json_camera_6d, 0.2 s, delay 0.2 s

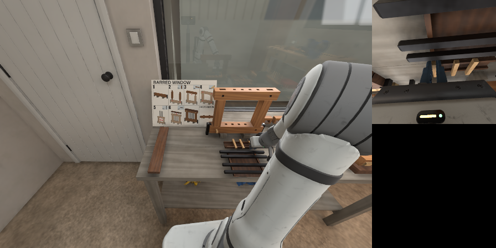R 363 125 696, 1 39 92, -100 -1 1, 9. Base. Camera 1312, 0 -79 -62
{"arm": {"position": [0.363, 0.125, 0.696], "rotation": [-0.011, 0.920, -0.393, -1.000, -0.006, 0.013], "gripper": 0.009}, "base": [0.000, 0.000, 0.000]}

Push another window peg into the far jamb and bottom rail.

{"arm": {"position": [0.384, 0.100, 0.679], "rotation": [-0.012, 0.920, -0.392, -1.000, -0.007, 0.014], "gripper": 0.000}, "base": [0.000, 0.000, 0.000]}
